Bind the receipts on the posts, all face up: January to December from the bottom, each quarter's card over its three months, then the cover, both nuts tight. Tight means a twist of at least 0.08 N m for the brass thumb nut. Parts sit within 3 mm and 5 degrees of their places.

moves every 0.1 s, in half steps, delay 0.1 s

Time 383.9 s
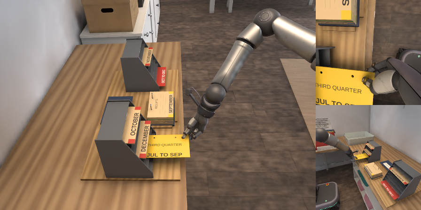C540 R515681419426538445524592531000t514543600i520552605m505550605r492532549e588593465

R407496502
R422498503
R442498502
R458500500
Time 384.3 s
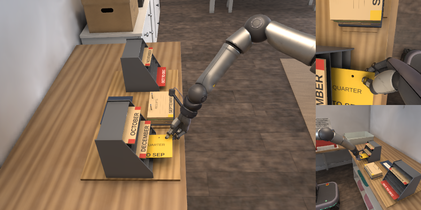C540 R498681420426538445524592532000t514543600i520552605m505550605r492532549e579595458

R476504500
R488510499
R496510499
hold
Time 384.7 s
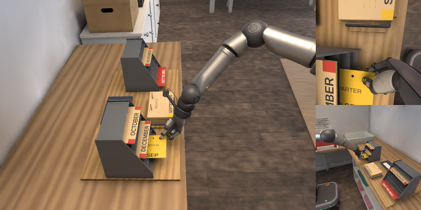C540 R494682420426538445524592531000t514543600i520552605m505550605r492532549e577599456

hold
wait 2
Rt496485503i500505499m501506499
hold
Rt497484503i499505499
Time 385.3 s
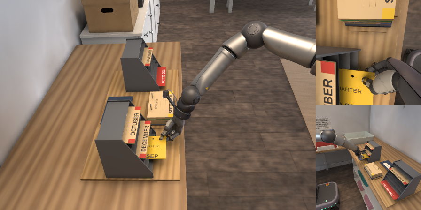C540 R494683420426538445524592531000t514542600i520552605m506551605r492532549e577599456

Rt497485502i500508501m501508501
Rt499493501i500505501m499506501
Rt499498501i499503501m498504501
Rm497501500
